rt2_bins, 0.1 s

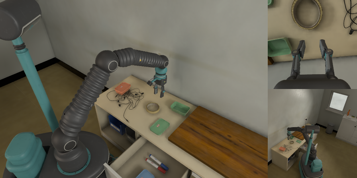R 566 377 483, -5 -4 -100, -65 76 0, 40. Camera 399 -596 1282, 0 79 -61, 100 -4 -4

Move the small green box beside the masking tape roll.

0 141 120 125 129 117 133 186
